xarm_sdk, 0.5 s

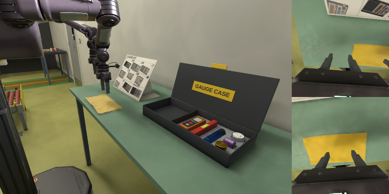R 426 -42 915, 0 0 -100, -2 -100 0, 70. L 464 211 971, 0 0 -100, -2 -100 0, 50. Base. Camera 84 -957 1229, 54 76 -36, 81 -58 1
right.set_servo_cartesian([426.5, -42.2, 915.2, 179.9, 0.1, -1.2])
right.set_gripper_position(545)
left.set_servo_cartesian([464.1, 211.3, 970.9, 179.8, -0.1, -1.1])
left.set_gripper_position(383)
base.move(0.0, 0.0, 0.0)

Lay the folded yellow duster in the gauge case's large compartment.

right.set_servo_cartesian([407.0, -19.1, 836.7, 180.0, 0.0, -1.4])
left.set_servo_cartesian([464.0, 212.0, 971.0, 179.8, -0.1, -1.0])
base.move(0.1, 0.0, 0.0)
